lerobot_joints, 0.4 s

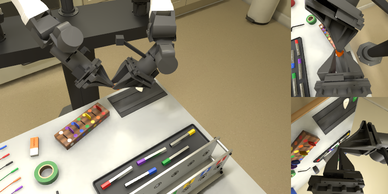R joints 30 27 106 -7 78 52, 491 23 110, 59 57 -58, 1 71 71, 1. L joints 15 42 79 45 49 105, 495 34 114, 0 -68 -73, -100 6 -6, 26. Camera 1039 -135 709, -58 30 -76, 39 92 6
{"right_j1.pos": 29.6, "right_j2.pos": 27.5, "right_j3.pos": 105.9, "right_j4.pos": -7.4, "right_j5.pos": 78.5, "right_j6.pos": 51.7, "right_grip.pos": 1, "left_j1.pos": 15.0, "left_j2.pos": 42.0, "left_j3.pos": 79.3, "left_j4.pos": 45.0, "left_j5.pos": 48.8, "left_j6.pos": 105.4, "left_grip.pos": 34}

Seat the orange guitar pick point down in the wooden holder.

{"right_j1.pos": 29.6, "right_j2.pos": 27.5, "right_j3.pos": 105.9, "right_j4.pos": -7.4, "right_j5.pos": 78.5, "right_j6.pos": 51.7, "right_grip.pos": 0, "left_j1.pos": 15.0, "left_j2.pos": 42.0, "left_j3.pos": 79.2, "left_j4.pos": 45.4, "left_j5.pos": 48.8, "left_j6.pos": 105.3, "left_grip.pos": 54}
